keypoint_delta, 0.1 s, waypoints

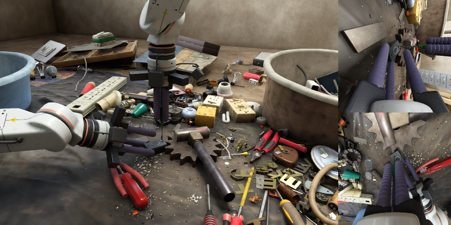R -14 284 587, 0 100 1, 70 0 -71, 10. L -51 356 564, 76 44 47, 37 -90 24, 40. Camera 388, 1 42 91, 100 -2 0

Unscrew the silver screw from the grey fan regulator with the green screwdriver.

R501501501501500484498500511 L501504500494513498503491502
